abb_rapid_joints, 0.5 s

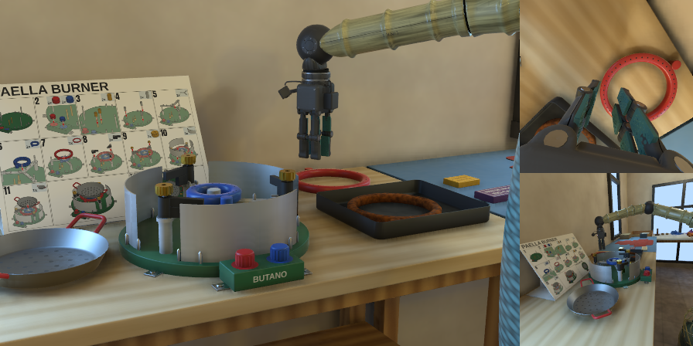R joints 115 30 54 69 119 78 8, 929 -249 81, -1 0 -100, 37 -93 -1, 33. Torso joints 534. Base. Camera -291 748 406, 80 -55 -24, -57 -82 0
MoveAbsJ [114.5,29.8,54.4,69.1,118.8,78.3,7.8], vmax, fine, tool0;
g_MoveTo 32.8;
Set_torso [533.9];
Set_base [0.0,0.0,0.0];

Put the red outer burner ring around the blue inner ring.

MoveAbsJ [113.6,29.5,54.3,68.5,118.2,77.2,7.3], vmax, fine, tool0;
